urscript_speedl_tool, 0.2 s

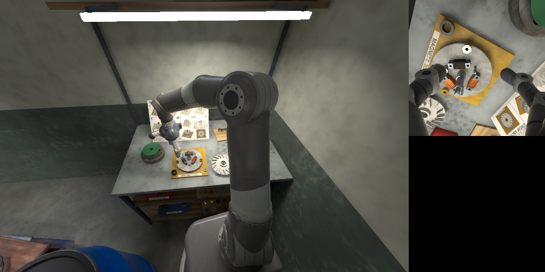R -176 594 507, -1 100 1, -51 -1 86, 81, tips 0 -58 176, 30 125 157, 0 46 178, -30 125 157. Camera 752, 0 70 71, 100 0 0

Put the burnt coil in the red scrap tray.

speedl(in_tool([-0.098, -0.126, 0.031, 0.00, -0.01, -0.26]), a=5)
rq_move(140)
set_thumb([0.000, 0.028, 0.001])
set_index([0.000, 0.000, 0.000])
set_middle([0.000, 0.000, 0.000])
set_ring([0.000, 0.000, 0.000])
